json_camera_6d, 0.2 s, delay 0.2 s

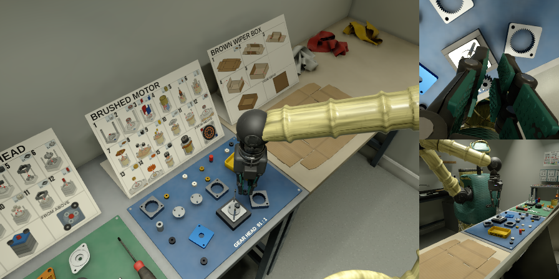R 102 126 911, -1 66 75, 100 6 -4, 14. Camera 890, 1 -67 -74
{"arm": {"position": [0.102, 0.126, 0.911], "rotation": [0.067, -0.749, 0.659, 0.998, 0.056, -0.038], "gripper": 0.014}}

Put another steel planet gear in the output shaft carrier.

{"arm": {"position": [0.078, 0.145, 0.897], "rotation": [-0.023, -0.743, 0.669, 1.000, -0.003, 0.031], "gripper": 0.011}}
